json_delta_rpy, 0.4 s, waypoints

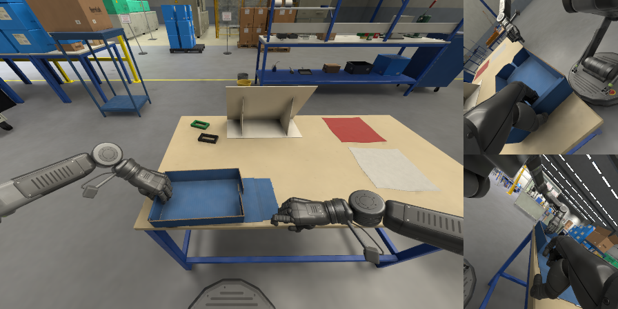R 308 -151 41, 5 47 -88, 7 88 47, 26, tips 16 19 106, 16 75 107, 6 44 75, -10 40 66, -21 39 60. L 404 255 29, -1 0 -100, 14 99 0, 4, tips 16 -37 124, 20 -57 125, 4 -55 124, -12 -52 120, -27 -55 109. Base. Head 0 39. Camera 121 0 532, 72 0 -70, 0 -100 0

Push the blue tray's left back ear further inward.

{"right": {"position": {"x": -0.3, "y": 1.3, "z": -0.3}, "thumb": {"thumb_x": 0.0, "thumb_y": -0.1, "thumb_z": -0.1}, "index": {"index_x": -0.1, "index_y": 0.1, "index_z": 0.0}, "middle": {"middle_x": 0.0, "middle_y": 0.0, "middle_z": 0.1}, "ring": {"ring_x": 0.0, "ring_y": 0.0, "ring_z": -0.2}, "little": {"little_x": 0.2, "little_y": 0.0, "little_z": 0.1}}, "left": {"position": {"x": 0.1, "y": 0.1, "z": -0.2}, "rotation": {"roll": 0.0, "pitch": 0.0, "yaw": -0.1}, "grip": 0.00, "thumb": {"thumb_x": -2.0, "thumb_y": -15.5, "thumb_z": -6.0}, "index": {"index_x": 0.0, "index_y": 11.3, "index_z": -4.5}, "middle": {"middle_x": 0.1, "middle_y": 3.1, "middle_z": -1.8}, "ring": {"ring_x": -0.2, "ring_y": 0.7, "ring_z": -0.5}, "little": {"little_x": 0.1, "little_y": 0.5, "little_z": 0.0}}, "base": {"forward": -0.1, "left": 0.1, "turn_left": 0.0}}
